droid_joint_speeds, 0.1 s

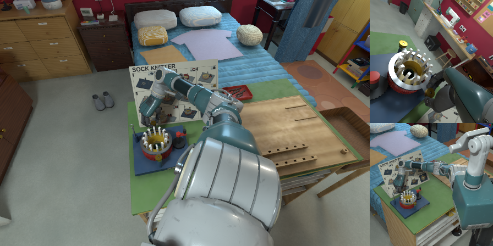R joints 7 59 3 56 95 -85 -98, 399 -534 96, 0 0 -100, 45 89 0, 19, tips 15 28 124, 23 62 125, 6 63 126, -10 40 62, -21 39 56. Torso joints 805. Base. Head -70 50. Camera 79 -79 741, 22 -60 -77, -94 -34 0

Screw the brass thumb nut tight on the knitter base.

[-1.17, -0.13, 0.78, 1.01, -0.34, 1.32, 2.01, 0.96, 0.000, 0.025, -0.010, 0.000, -0.010, -0.004, 0.002, -0.010, -0.009, 0.000, -0.001, -0.014, 0.000, 0.000, 0.000, 0.000, 0.000, 0.000, 0.00, 0.00, 0.00]
